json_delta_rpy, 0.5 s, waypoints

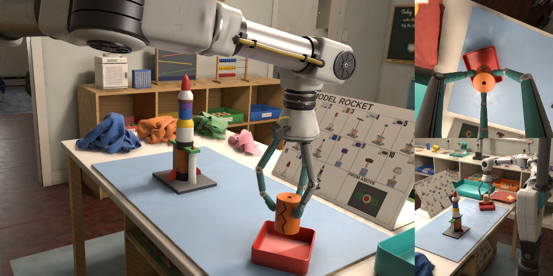R 549 -573 112, 0 0 -100, 20 98 0, 44, tips 0 -28 199, 24 15 199, -25 14 199. Camera -2 -1073 456, 55 79 -27, 83 -56 4

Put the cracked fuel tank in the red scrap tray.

{"arm": {"position": {"x": -4.7, "y": -4.3, "z": -10.9}, "rotation": {"roll": 0.6, "pitch": 0.1, "yaw": 0.0}, "grip": 0.17, "thumb": {"thumb_x": 0.0, "thumb_y": 12.5, "thumb_z": -3.0}, "index": {"index_x": -16.5, "index_y": -9.3, "index_z": -5.0}, "middle": {"middle_x": 16.5, "middle_y": -11.4, "middle_z": -5.1}}}
